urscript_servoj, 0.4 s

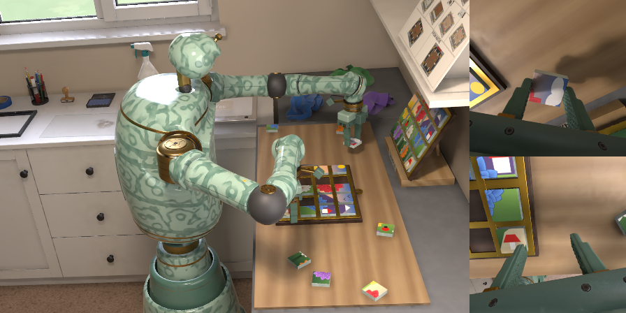R joints 96 46 -93 130 -129 107 40, 376 -163 73, 0 -1 -100, 17 -98 1, 64. L joints 83 32 -64 68 113 -123 29, 609 256 74, 1 -1 -100, 71 70 0, 46. Torso joints 292. Base. Camera 351 -1604 1099, -8 86 -50, 100 4 -8
servoj([1.6778, 0.7971, -1.6191, 2.2604, -2.2476, 1.8599, 0.7012]) # right
rq_move(107) # right
servoj([1.4402, 0.5514, -1.1190, 1.1870, 1.9758, -2.1502, 0.5067]) # left
rq_move(149) # left
set_torso([0.292])
set_base([0.000, 0.000, 0.0000])

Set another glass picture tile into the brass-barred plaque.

servoj([1.7469, 1.1143, -1.7015, 2.2655, -2.1987, 1.7910, 0.1427]) # right
servoj([1.4244, 0.4172, -1.1645, 1.3723, 2.0208, -2.2034, 0.3666]) # left
rq_move(153) # left
set_base([0.000, 0.000, 0.0002])
